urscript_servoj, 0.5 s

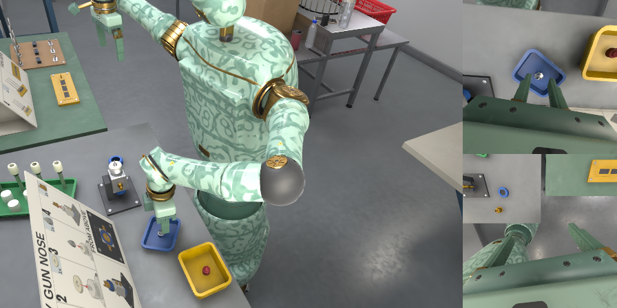R joints 154 75 -101 132 -106 141 -173, 298 -310 314, 0 1 -100, 0 -100 -1, 110. L joints 113 44 -116 118 114 -83 75, 437 188 60, 0 0 -100, 37 93 0, 33. Torso joints 266. Base. Camera 719 691 821, -53 -53 -66, -75 65 9
servoj([2.6804, 1.3093, -1.7620, 2.3016, -1.8587, 2.4694, -3.0109]) # right
rq_move(0) # right
servoj([1.9780, 0.7612, -2.0300, 2.0627, 1.9879, -1.4560, 1.3082]) # left
rq_move(177) # left
set_torso([0.266])
set_base([0.000, 0.000, 0.0000])

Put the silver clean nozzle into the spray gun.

servoj([2.6794, 1.3093, -1.7626, 2.3008, -1.8590, 2.4686, -3.0112]) # right
servoj([1.9500, 0.7468, -2.0297, 2.0381, 1.9623, -1.4389, 1.3006]) # left
set_base([0.000, 0.000, -0.0001])
